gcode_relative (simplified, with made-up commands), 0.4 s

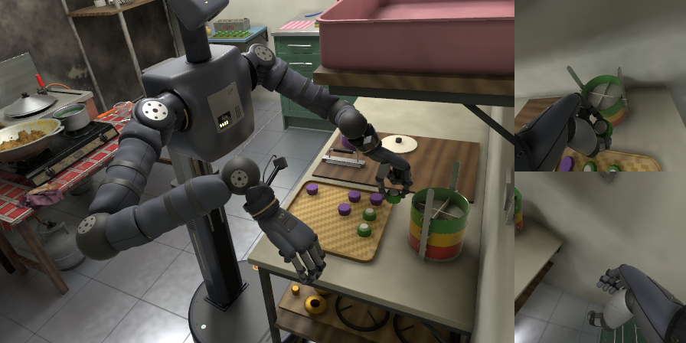R 539 -295 245, 0 0 -100, 100 0 0, 47, tips 15 16 124, 21 78 125, 4 79 125, -12 79 122, -28 81 109. L 589 94 172, 13 -25 -96, -81 -59 4, 19, tips 15 -23 124, 15 -69 125, 6 -43 69, -10 -41 61, -22 -40 55. Base. Camera 858 -731 833, -56 62 -55, 79 60 -14

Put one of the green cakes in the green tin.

T1 G91 G1 X0.0 Y0.0 Z0.0 A0.0 B0.0 C0.0 S47.7
T2 G91 G1 X68.0 Y38.9 Z30.6 A0.0 B0.1 C0.5 S3.6
